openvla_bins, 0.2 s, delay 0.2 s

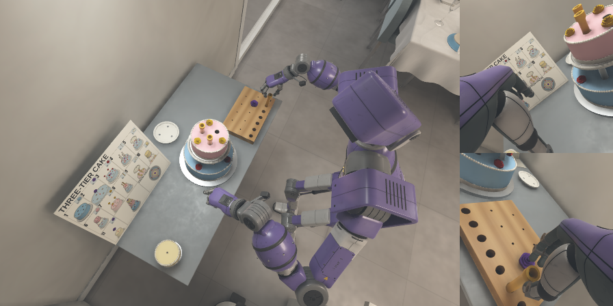R 203 -296 1329, -8 43 90, -99 2 -10, 32, tips 15 23 124, 24 70 126, 6 69 125, -10 40 66. L -43 172 946, -23 33 91, 81 59 -1, 70, tips 15 12 123, 15 -101 125, 6 -44 74, -10 -40 66. Base. Camera 1901, 8 -43 -90

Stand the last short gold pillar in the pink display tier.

128 128 128 128 128 128 9 128 124 128 128 129 128 128 130 128 128 128 128 128 128 128 128 128 128 186 128 128 128 128 128 128 128 128 128 128 128 128 128 128 128
